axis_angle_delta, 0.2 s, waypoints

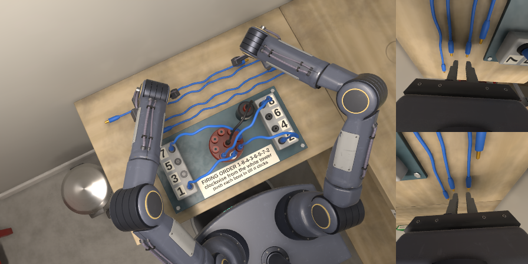R 576 -298 67, -1 -45 -89, 100 0 -1, 19. L 562 188 73, 0 33 -94, -100 1 0, 19. Base. Camera 296 116 1138, 14 -7 -99, -44 -90 0

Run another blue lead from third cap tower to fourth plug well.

right position: 1.3 -0.3 -0.4; rotation: -1.00 -0.05 0.00 8.0
left position: 2.3 -0.5 -0.8; rotation: 1.00 -0.01 0.05 9.4
base: 0.0 0.0 0.0
